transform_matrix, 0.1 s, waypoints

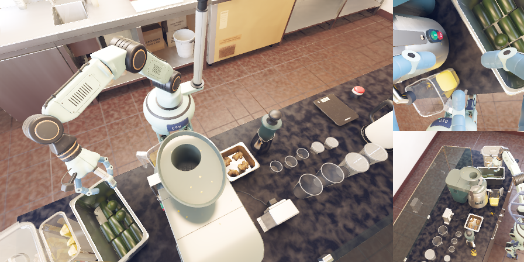R 457 -375 334, 40 23 -89, -67 -59 -45, 59, tips 0 -38 139, 33 19 139, -33 19 139. Camera 790 -197 967, -52 23 -83, 42 91 -1
matrix: 0.632 -0.667 0.395 0.457 -0.771 -0.594 0.231 -0.375 0.081 -0.450 -0.889 0.334; gripper: 0.059; thumb: 0.000 -0.038 0.139; index: 0.033 0.019 0.139; middle: -0.033 0.019 0.139

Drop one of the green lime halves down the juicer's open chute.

matrix: 0.653 -0.669 0.356 0.457 -0.753 -0.622 0.215 -0.423 0.077 -0.408 -0.910 0.257; index: 0.032 0.019 0.139; middle: -0.032 0.019 0.140
